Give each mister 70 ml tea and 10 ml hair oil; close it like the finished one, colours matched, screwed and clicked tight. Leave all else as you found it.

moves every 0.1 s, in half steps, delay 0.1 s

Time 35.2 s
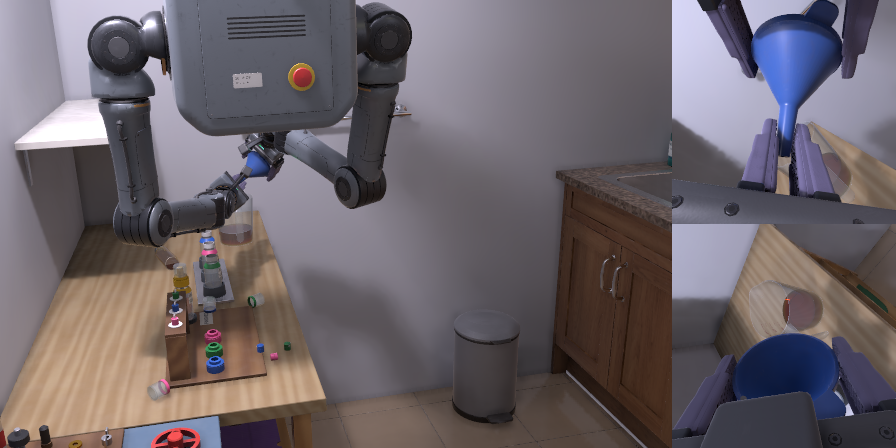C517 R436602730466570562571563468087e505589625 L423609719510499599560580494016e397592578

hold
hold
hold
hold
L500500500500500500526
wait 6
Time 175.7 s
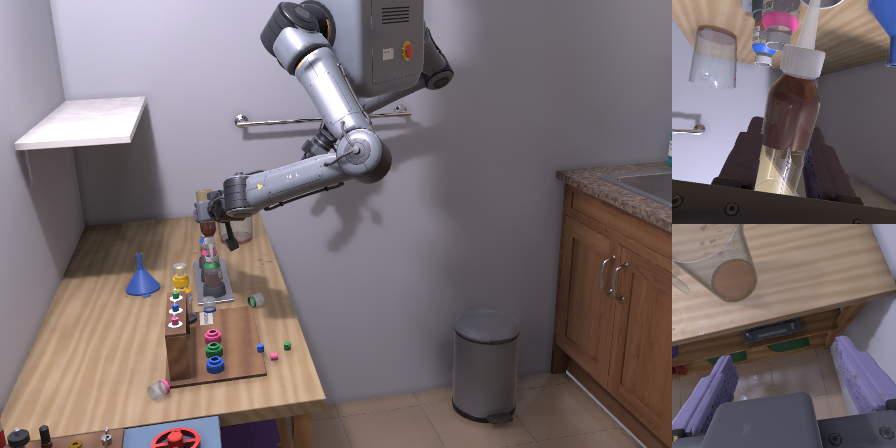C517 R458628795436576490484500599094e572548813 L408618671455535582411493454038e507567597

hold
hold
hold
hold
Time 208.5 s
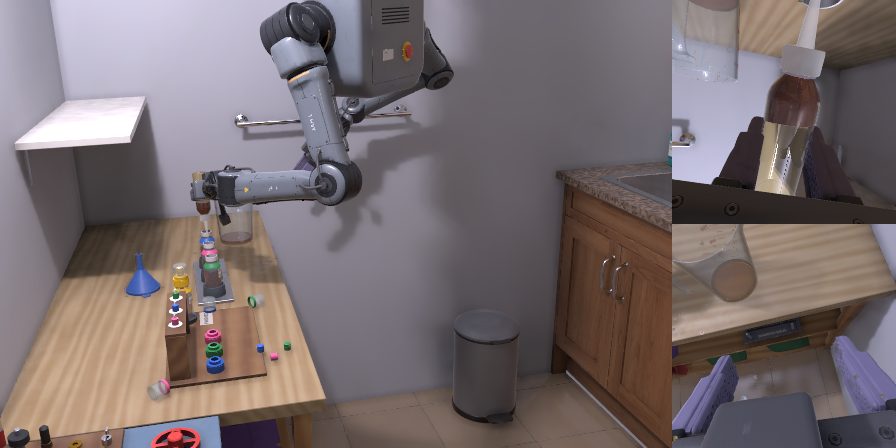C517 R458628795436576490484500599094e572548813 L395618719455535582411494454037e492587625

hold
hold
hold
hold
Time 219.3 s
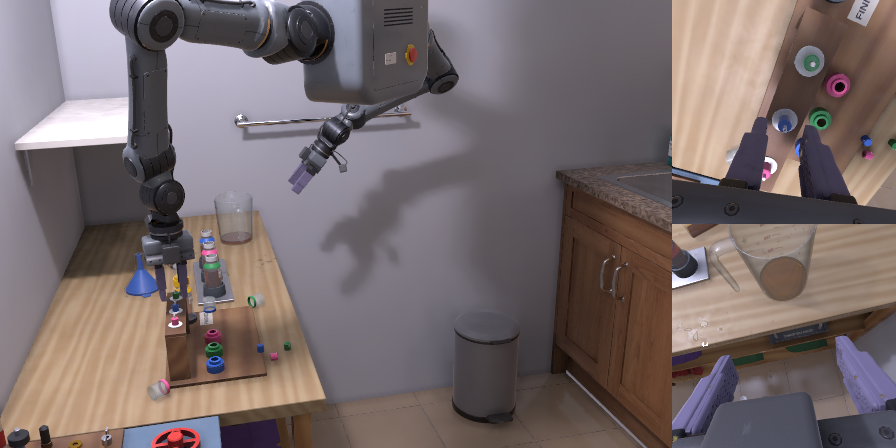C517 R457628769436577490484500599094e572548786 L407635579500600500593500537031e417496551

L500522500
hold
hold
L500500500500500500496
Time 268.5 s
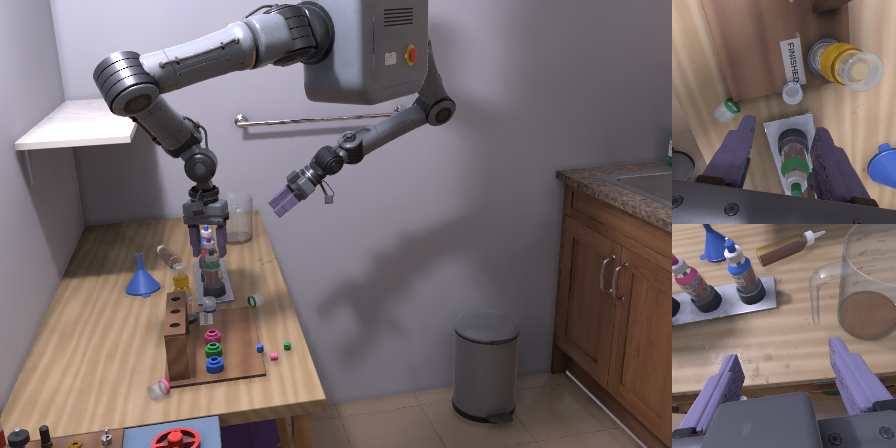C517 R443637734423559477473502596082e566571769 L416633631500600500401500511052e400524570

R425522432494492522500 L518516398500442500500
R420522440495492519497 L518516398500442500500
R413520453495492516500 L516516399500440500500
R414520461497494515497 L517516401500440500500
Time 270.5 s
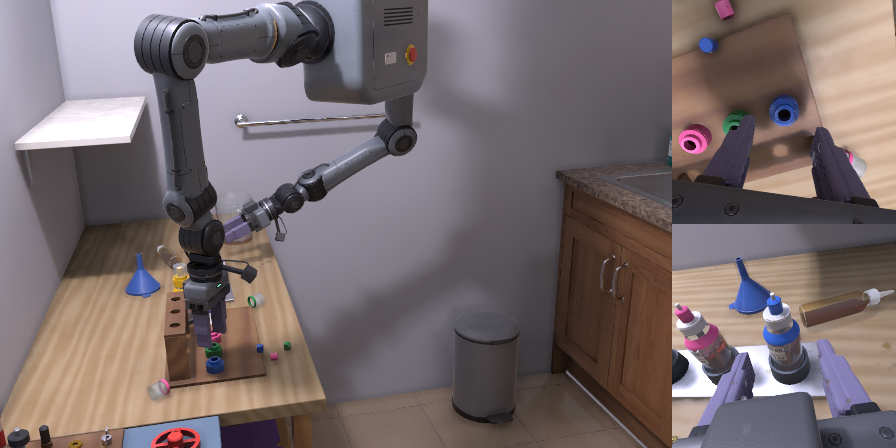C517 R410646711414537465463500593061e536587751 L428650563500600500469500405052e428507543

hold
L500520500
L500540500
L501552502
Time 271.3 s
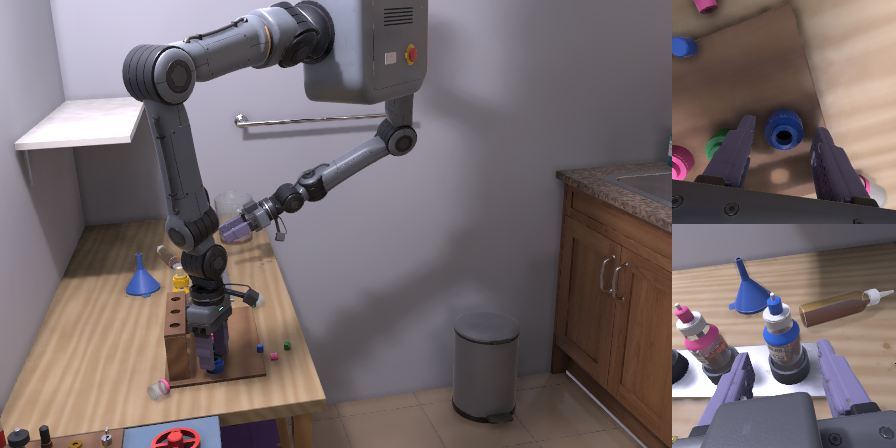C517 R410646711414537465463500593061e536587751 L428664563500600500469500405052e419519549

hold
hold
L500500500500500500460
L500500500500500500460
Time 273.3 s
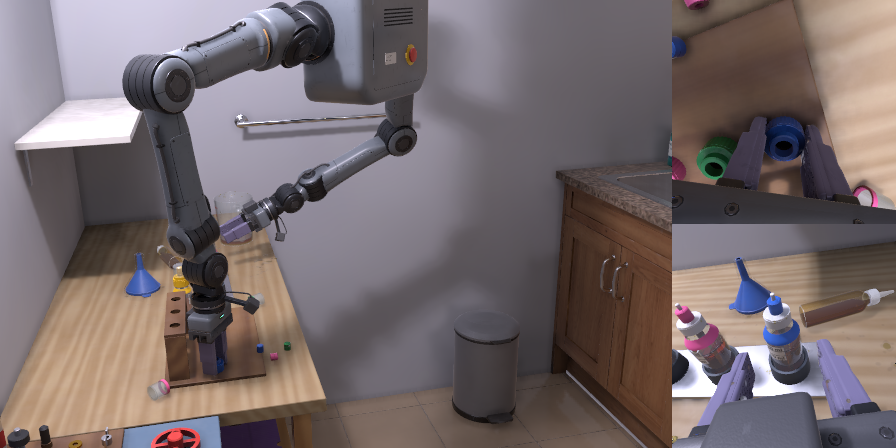C517 R410646711414537465463500593061e536587751 L428667563500600500469500405034e419522550

hold
hold
hold
hold
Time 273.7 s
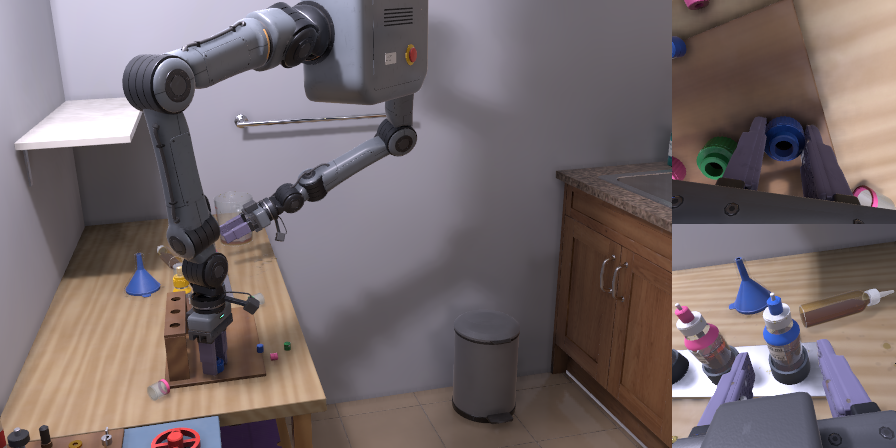C517 R410646711414537465463500593061e536587751 L428667563500600500469500405034e419522550

hold
hold
hold
hold
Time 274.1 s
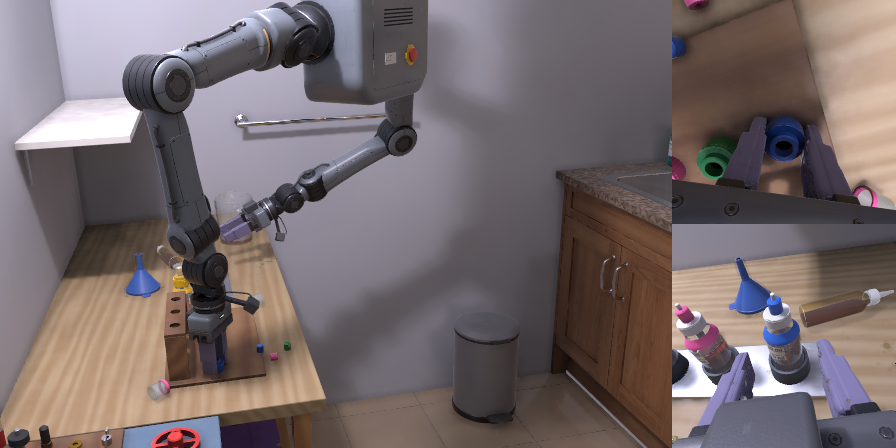C517 R410646711414537465463500593061e536587751 L428667563500600500469500405034e419522550

hold
hold
hold
hold
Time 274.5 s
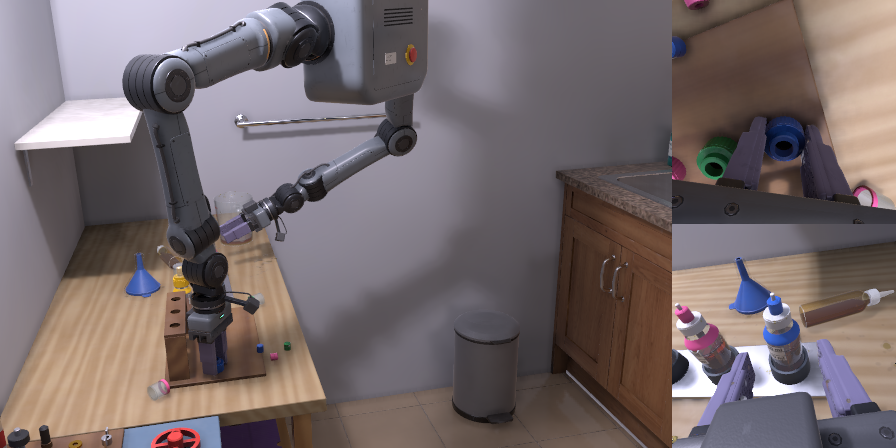C517 R410646711414537465463500593061e536587751 L428667563500600500469500405034e419522550

hold
hold
hold
hold
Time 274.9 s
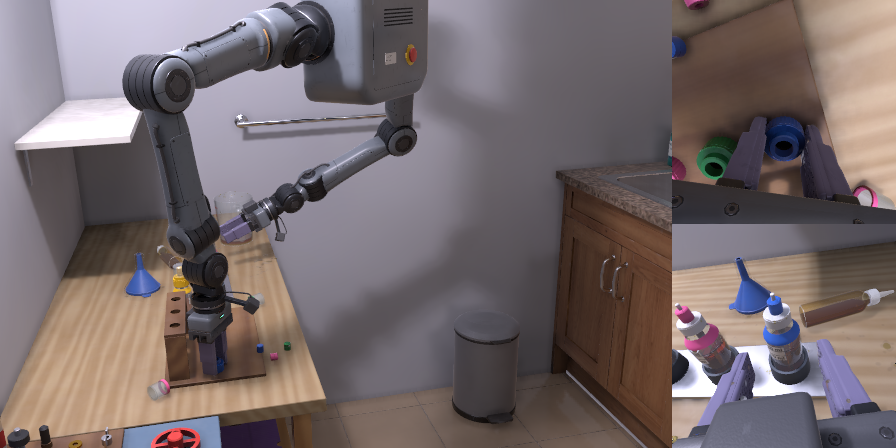C517 R410646711414537465463500593061e536587751 L428667563500600500469500405034e419522550

hold
hold
hold
hold
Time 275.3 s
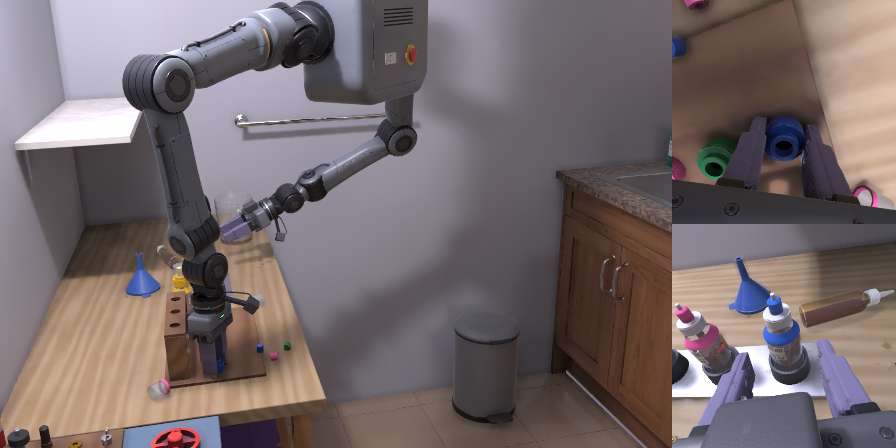C517 R410646711414537465463500593061e536587751 L428667563500600500469500405034e419522550

hold
hold
hold
hold
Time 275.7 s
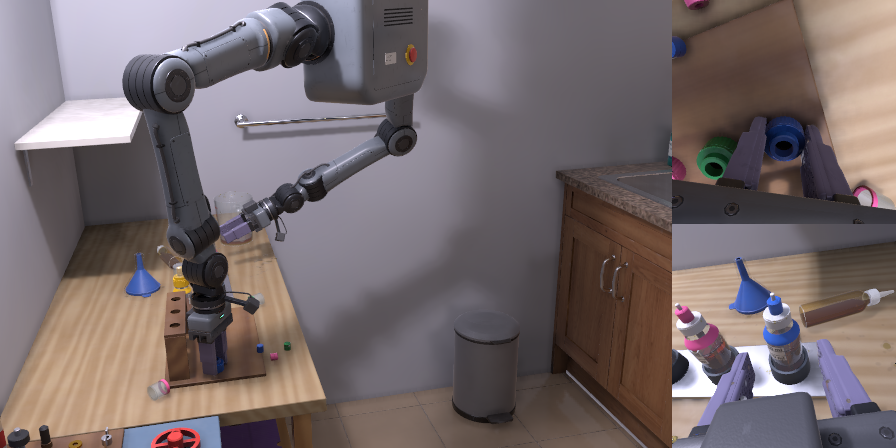C517 R410646711414537465463500593061e536587751 L428667563500600500469500405034e419522550

hold
hold
hold
hold
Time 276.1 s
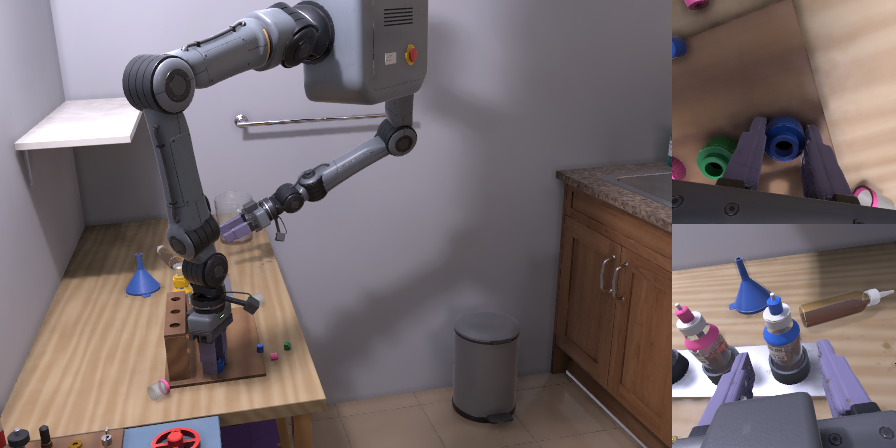C517 R410646711414537465463500593061e536587751 L428667563500600500469500405034e419522550

hold
hold
hold
hold
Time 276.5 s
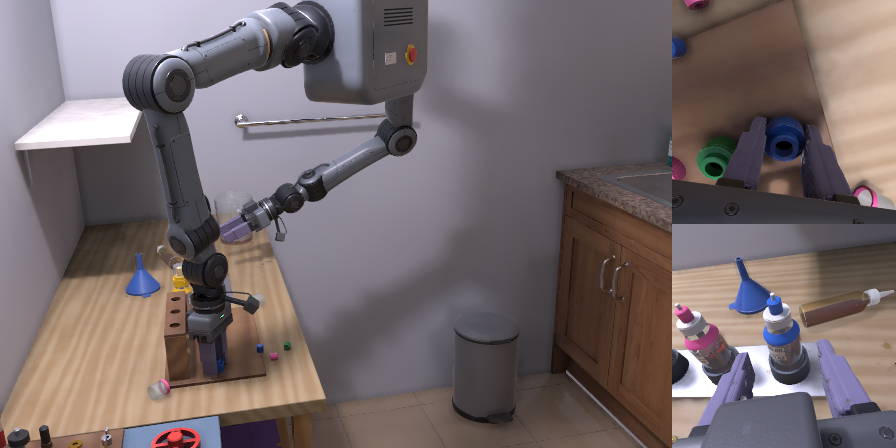C517 R410646711414537465463500593061e536587751 L428667563500600500469500405034e419522550

hold
hold
hold
hold
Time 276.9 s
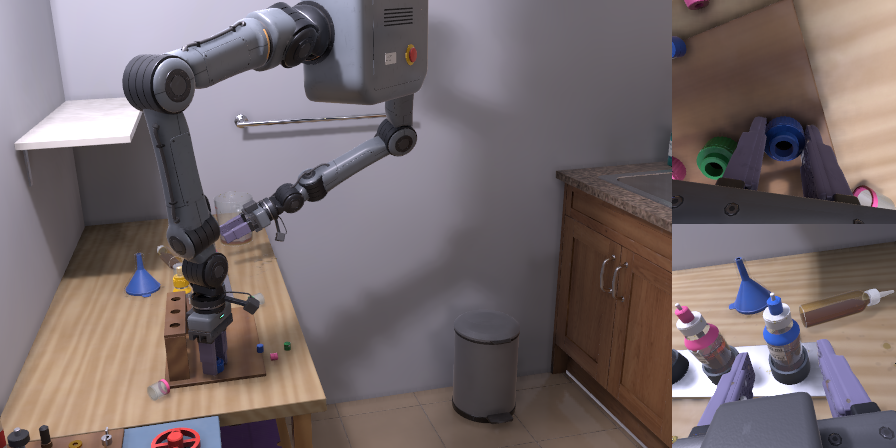C517 R410646711414537465463500593061e536587751 L428667563500600500469500405034e419522550

hold
hold
hold
hold
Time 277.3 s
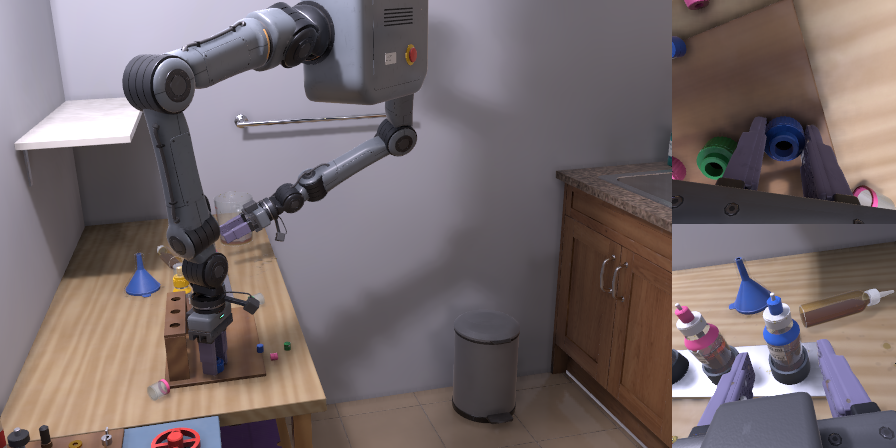C517 R410646711414537465463500593061e536587751 L428667563500600500469500405034e419522550

hold
hold
hold
hold
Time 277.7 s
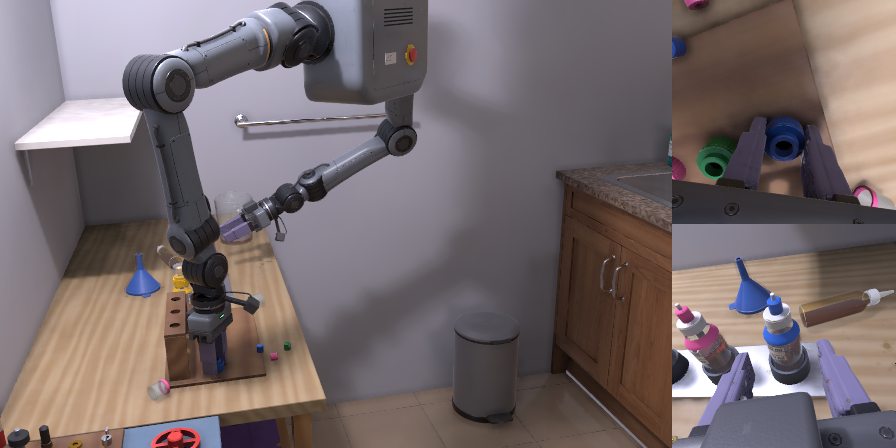C517 R410646711414537465463500593061e536587751 L428667563500600500469500405034e419522550

hold
hold
hold
hold
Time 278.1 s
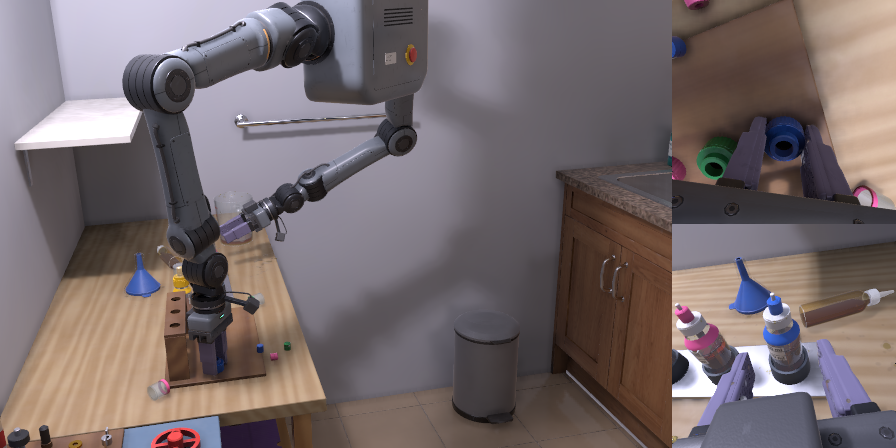C517 R410646711414537465463500593061e536587751 L428667563500600500469500405034e419522550

hold
hold
hold
hold
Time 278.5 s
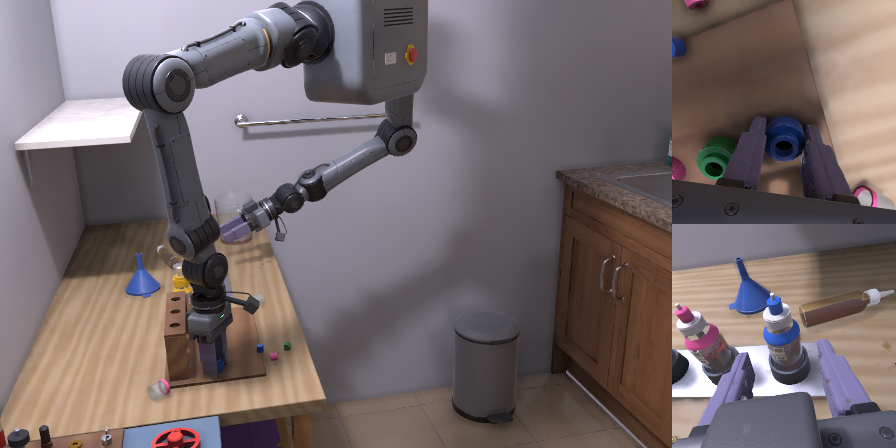C517 R410646711414537465463500593061e536587751 L428667563500600500469500405034e419522550

hold
hold
hold
hold
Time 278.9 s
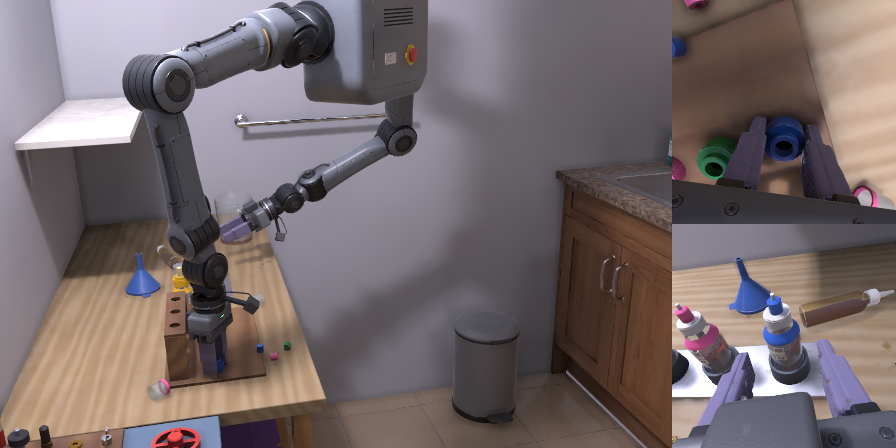C517 R410646711414537465463500593061e536587751 L428667563500600500469500405034e419522550

hold
hold
hold
L500476500
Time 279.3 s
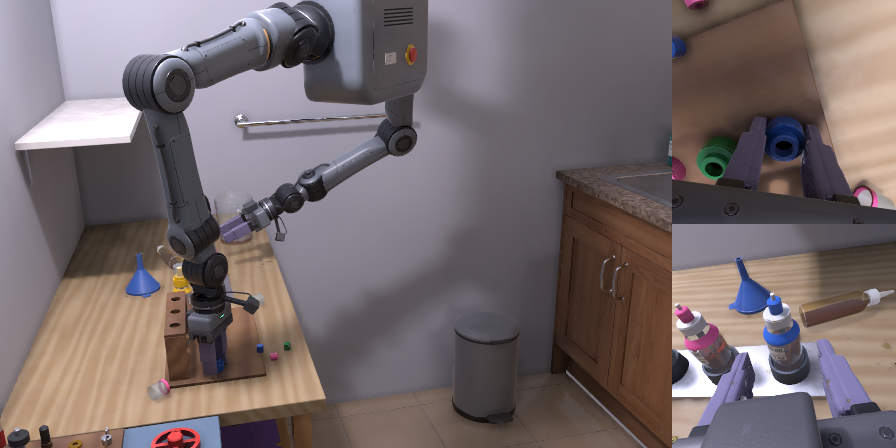C517 R410646711414537465463500593061e536587751 L428667563500600500469500405034e419522550

L499450503
L495434519
L491430542
L487434567
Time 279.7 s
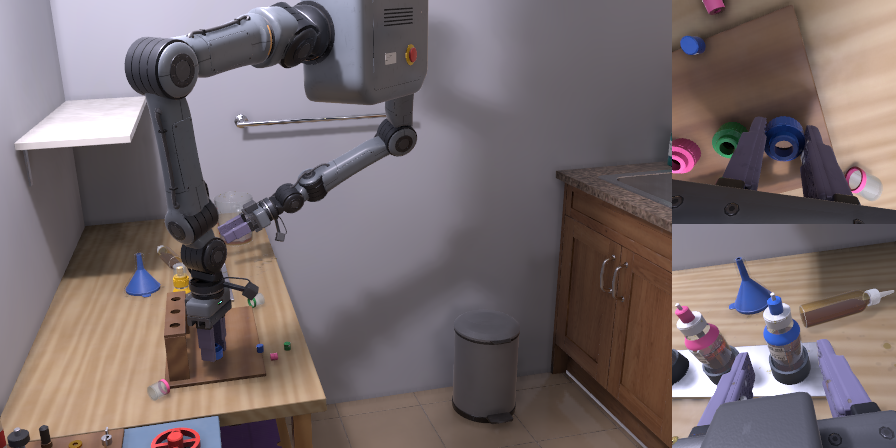C517 R410646711414537465463500593061e536587751 L427655566500600500469500405034e424511545

L483440583
L481446591
L480452594
L481460596
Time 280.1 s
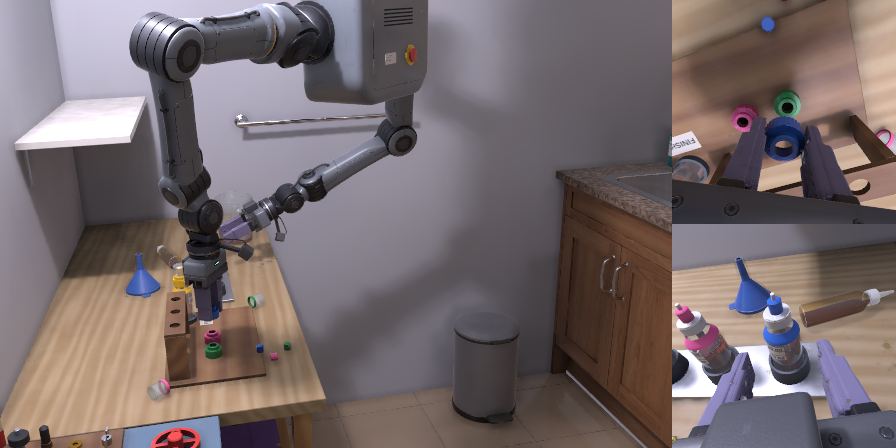C517 R410646711414537465463500593061e536587751 L424642584500600500469500405034e425507545

L480466599
L478472602
L479478604
L480482606
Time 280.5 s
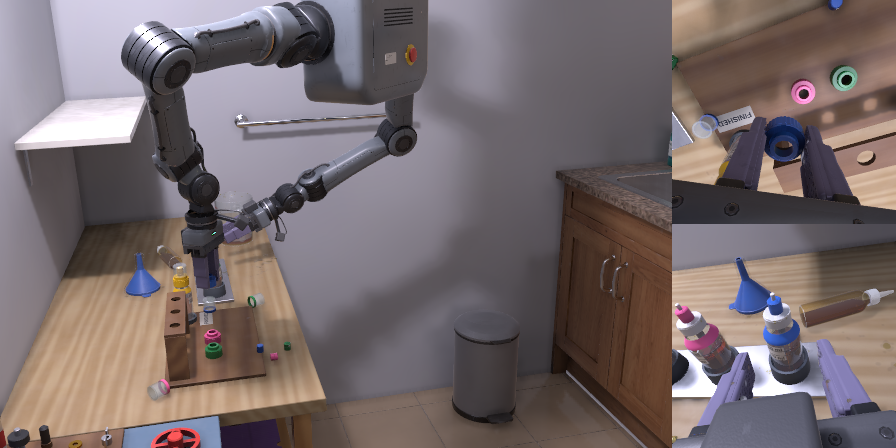C517 R410646711414537465463500593061e536587751 L419635606500600500469500405034e416516551

L479486604
L479486604e434548579
L479486604
L477486605
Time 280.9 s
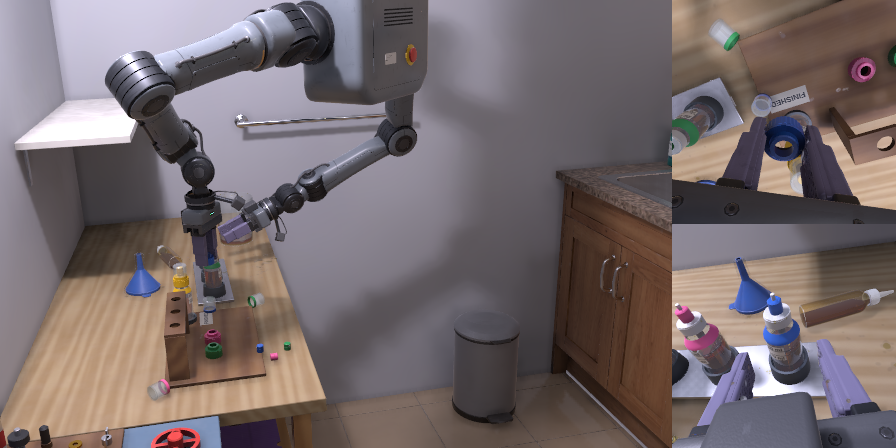C517 R410646711414537465463500593061e536587751 L415631630500600500469500405034e403527567

L479488604
L480488606
L480488606
L479488604
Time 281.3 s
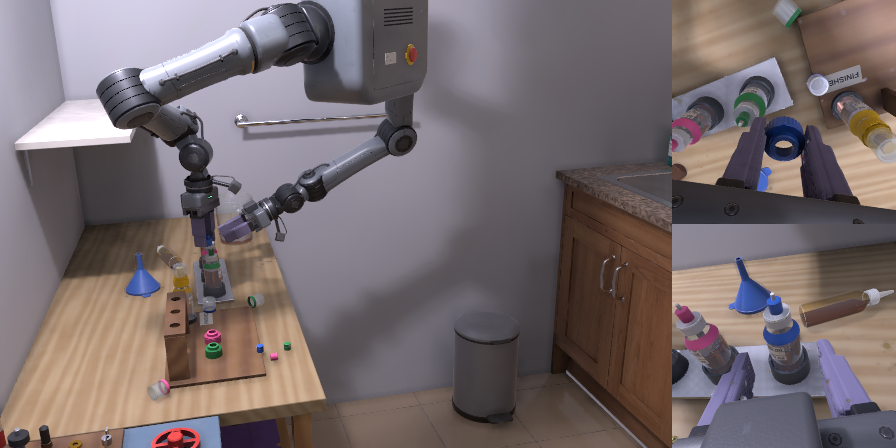C517 R410646711414537465463500593061e536587751 L410628653500600500469500405034e393534589

L480490603e472506601
L480492606e473488610
L478494607e481488605
L477496605e494500600
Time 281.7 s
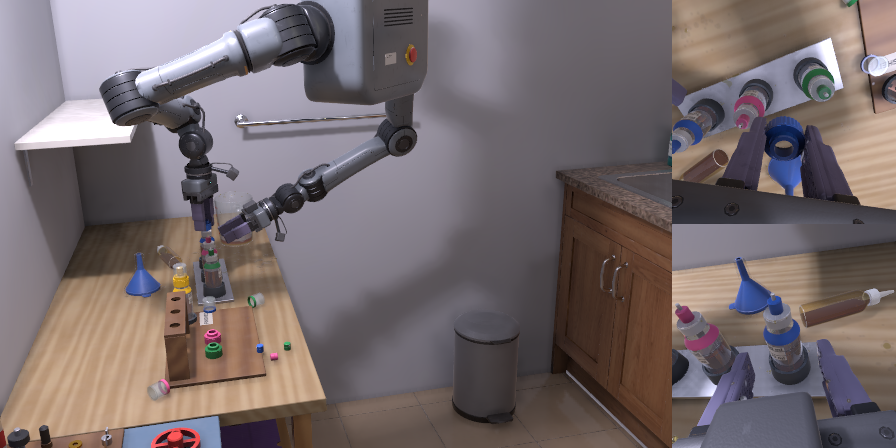C517 R410646711414537465463500593061e536587751 L405626677500600500469500405034e388534613

L479498604e502502598
L480500603
L480502599
L486514568
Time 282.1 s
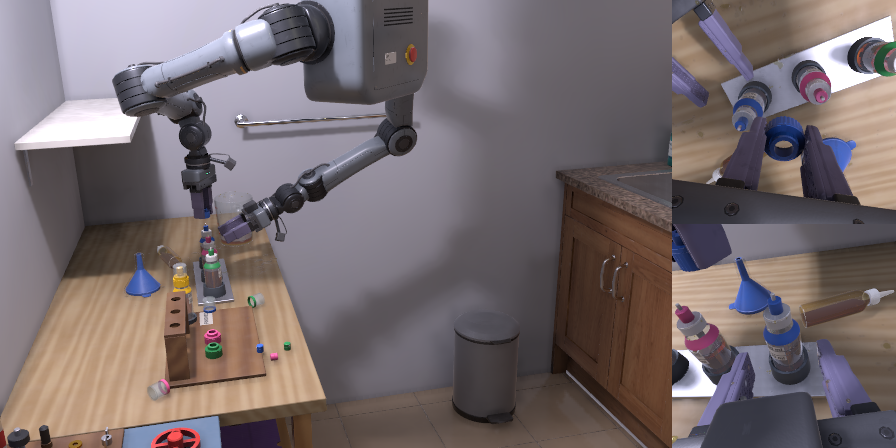C517 R410646711414537465463500593061e536587750 L400626700501600500469500405034e390534634

L492524534
L497520511
L499506503
hold
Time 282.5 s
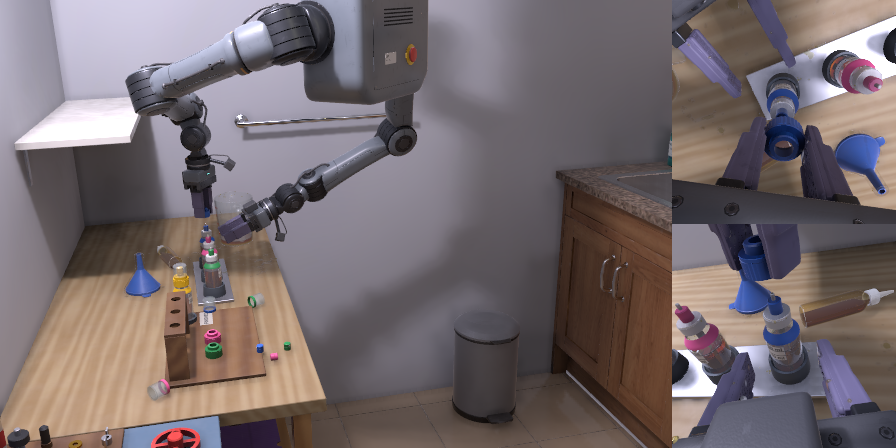C517 R410646711414537465463500593061e536587751 L399630707500600500469500405034e392536639

hold
hold
hold
hold
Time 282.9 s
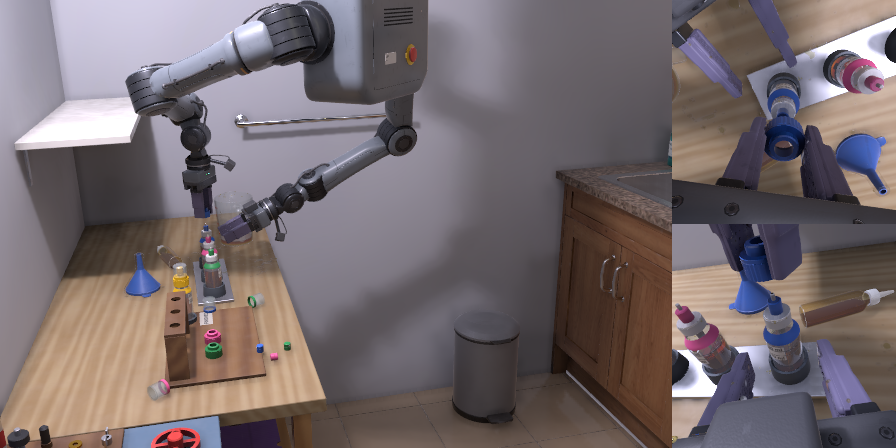C517 R410646711414537465463500593061e536587751 L399630707500600500469500405034e391536639

hold
hold
hold
hold
